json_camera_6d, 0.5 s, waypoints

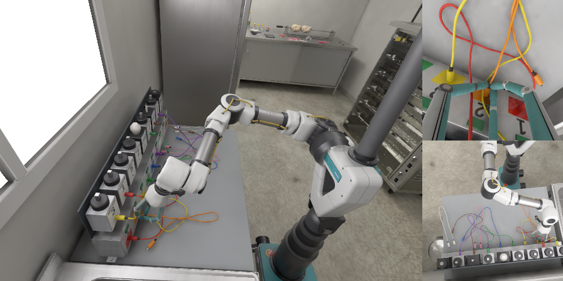R -251 286 794, -48 66 58, -13 59 -79, 4, tips 0 -17 199, 5 -2 198, -1 3 200. Base. Camera 781, 9 -78 -61
{"arm": {"position": [-0.251, 0.286, 0.794], "rotation": [0.867, 0.458, 0.199, -0.132, 0.594, -0.793], "gripper": 0.004, "thumb": [0.000, -0.017, 0.199], "index": [0.005, -0.002, 0.198], "middle": [-0.001, 0.003, 0.200]}, "base": [0.000, 0.000, 0.000]}

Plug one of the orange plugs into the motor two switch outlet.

{"arm": {"position": [-0.247, 0.287, 0.795], "rotation": [0.862, 0.462, 0.207, -0.128, 0.593, -0.795], "gripper": 0.012, "thumb": [0.000, -0.004, 0.195], "index": [-0.013, -0.008, 0.191], "middle": [0.017, -0.009, 0.191]}, "base": [0.000, 0.000, 0.000]}
